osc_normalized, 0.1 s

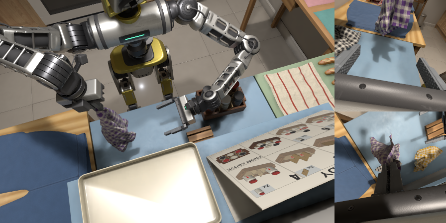R 387 -170 1252, 0 14 -99, 17 98 14, 3. L 397 20 1020, 0 -95 -31, -100 0 0, 109. Base. Camera 713 -22 1849, -38 7 -92, 28 96 -4

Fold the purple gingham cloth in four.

[0.000, 0.000, 0.000, 0.000, 0.000, 0.000, 0.92, -0.015, -0.018, 0.003, -0.007, 0.001, 0.035, -0.98, 0.000, 0.000, 0.000]
